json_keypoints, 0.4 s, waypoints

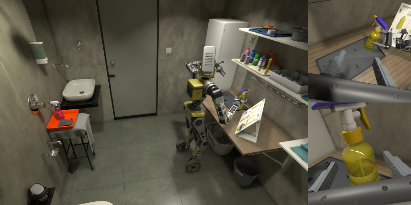R 550 -3 950, 77 63 -8, 63 -78 0, 100. L 433 256 1157, 57 -54 -62, -69 -73 0, 60. Base. Camera -823 -1462 2003, 18 82 -54, 98 -21 0
{"right": {"points": [456.9, -78.0, 959.5, 512.1, 43.8, 949.6, 587.5, -49.2, 949.6]}, "left": {"points": [364.4, 321.0, 1231.2, 405.7, 227.2, 1157.2, 460.4, 285.0, 1157.2]}, "base": [0.0, 0.0, 0.000]}

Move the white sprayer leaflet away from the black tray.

{"right": {"points": [414.8, -130.3, 979.4, 470.0, -8.5, 969.5, 545.4, -101.4, 969.7]}, "left": {"points": [362.9, 321.3, 1231.0, 405.1, 227.7, 1157.2, 459.4, 286.0, 1157.4]}, "base": [0.1, -0.2, 0.000]}
